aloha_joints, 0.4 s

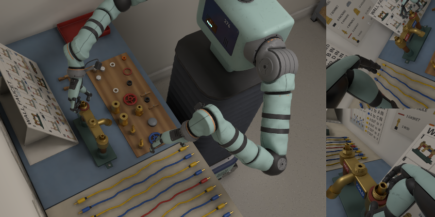R joints 51 32 -43 71 94 -59 23, 562 -65 131, -21 42 -88, 87 50 3, 27, tips 14 12 90, 13 67 91, 5 36 61. L joints 22 49 -5 131 89 -114 60, 410 254 245, 0 0 -100, -94 34 0, 81, tips 13 10 103, 18 -89 104, 3 -90 105. Torso joints 343. Base. Camera 813 695 1458, -32 -40 -86, -86 50 9
[0.378, 0.851, -0.079, 2.278, 1.553, -1.985, 1.046, 1.00, 0.013, 0.010, 0.103, 0.018, -0.089, 0.104, 0.003, -0.090, 0.105, 0.886, 0.564, -0.757, 1.245, 1.641, -1.029, 0.400, 0.33, 0.014, 0.012, 0.090, 0.013, 0.067, 0.091, 0.005, 0.036, 0.061, 0.343, 0.000, 0.000, 0.000]

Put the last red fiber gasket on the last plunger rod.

[0.378, 0.852, -0.079, 2.279, 1.553, -1.985, 1.047, 1.00, 0.013, 0.010, 0.103, 0.018, -0.089, 0.104, 0.003, -0.090, 0.105, 0.919, 0.618, -0.754, 1.334, 1.659, -1.081, 0.502, 0.37, 0.013, 0.010, 0.090, 0.013, 0.069, 0.091, 0.005, 0.036, 0.063, 0.343, 0.000, 0.000, 0.000]
